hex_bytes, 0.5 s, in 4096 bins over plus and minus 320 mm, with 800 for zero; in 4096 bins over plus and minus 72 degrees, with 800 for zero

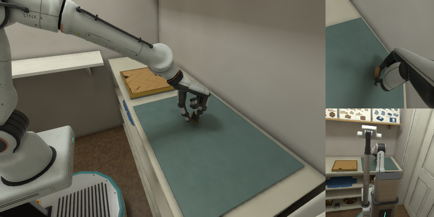R 132 432 503, 11 96 -27, 92 0 38, 12, tips 21 44 176, 21 92 177, 9 63 90, -14 59 80, -31 59 72. Base. Camera 1326, 0 61 79, 100 0 0

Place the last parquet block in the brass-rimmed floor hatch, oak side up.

7E88037ED804A007FAFFF8008008008008008008008067FB7FF8097FA7FB808800800800800
